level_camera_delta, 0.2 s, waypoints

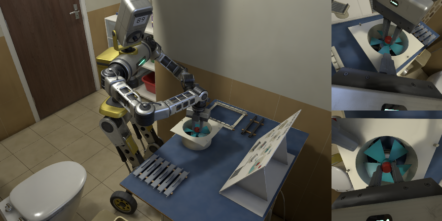R 149 887 1081, 0 100 0, 92 0 -40, 27. L 138 866 1173, 10 56 -82, -99 0 -12, 0. Base. Camera 1810, -1 58 81, 100 1 0

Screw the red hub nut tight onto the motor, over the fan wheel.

R501500500500552500495 L500505501502500501500 B500500500
